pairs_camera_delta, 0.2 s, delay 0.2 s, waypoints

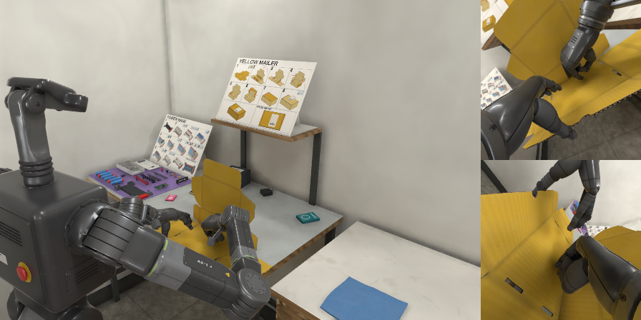R -98 292 1259, 5 73 68, -79 -39 47, 0, tips 21 44 80, 17 48 124, 6 44 75, -10 40 66, -22 38 60. L -218 266 1226, 22 82 53, -67 52 -52, 96, tips 15 11 123, 21 -98 127, 4 -103 125, -13 -100 122, -27 -99 105. Base. Camera 720, 0 -94 -34

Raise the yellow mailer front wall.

R: position x=+1 y=+21 z=+4 rotation rx=-1.9 ry=+0.0 rz=-0.3 thumb thumb_x=+0 thumb_y=+0 thumb_z=+0 index index_x=+0 index_y=+2 index_z=+1 middle middle_x=+0 middle_y=+0 middle_z=+0 ring ring_x=+0 ring_y=+0 ring_z=+0 little little_x=+1 little_y=+0 little_z=+1 | L: position x=+4 y=-3 z=+4 rotation rx=+0.1 ry=-0.3 rz=-0.2 grip=-15 thumb thumb_x=+1 thumb_y=-16 thumb_z=+4 index index_x=+0 index_y=+3 index_z=+1 middle middle_x=+0 middle_y=+2 middle_z=+1 ring ring_x=+0 ring_y=+0 ring_z=+0 little little_x=+0 little_y=-1 little_z=+0 | base forward=+0 left=+0 turn_left=+0.0
